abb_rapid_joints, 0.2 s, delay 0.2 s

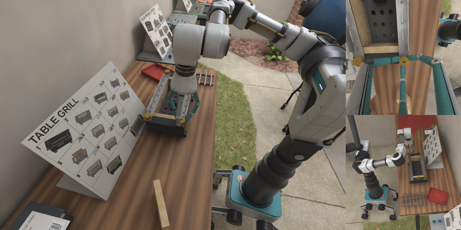R joints 113 7 -91 104 107 -87 -59, 472 148 997, 0 1 -100, -91 41 0, 20, tips 0 -15 198, 16 9 199, -14 6 199. Torso joints 292. Base. Camera 362 583 1462, 22 -68 -70, -94 -34 3
MoveAbsJ [112.7,6.9,-90.9,104.2,107.3,-86.7,-59.0], vmax, fine, tool0;
g_MoveTo 19.9;
Set_thumb [0.0,-14.9,198.2];
Set_index [16.2,9.1,199.0];
Set_middle [-14.2,6.5,198.9];
Set_torso [292.1];
Set_base [0.0,0.0,0.0];

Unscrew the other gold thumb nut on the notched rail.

MoveAbsJ [107.0,7.1,-85.7,104.8,103.2,-92.2,-119.5], vmax, fine, tool0;
g_MoveTo 21.5;
Set_thumb [0.0,8.9,188.3];
Set_index [-17.8,-11.0,182.0];
Set_middle [20.3,-7.2,182.9];
Set_torso [294.7];
Set_base [0.0,-0.1,0.0];
